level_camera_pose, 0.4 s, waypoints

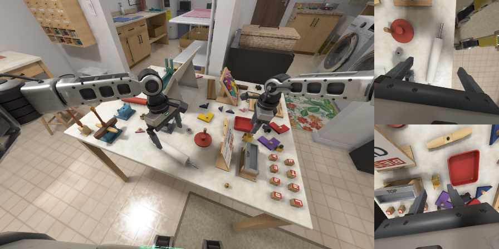R 300 436 383, 0 100 0, 28 0 96, 51. L -66 387 297, 17 98 -12, -56 0 -83, 110. Base. Head 4 48. Camera 541, 0 74 67, 100 0 0
R575609346500600500528500596051 L484597324517598488444500417110 B500500500 E500500

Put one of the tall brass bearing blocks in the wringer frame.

R575611345500600500529500596042 L484599324517598488444500417075
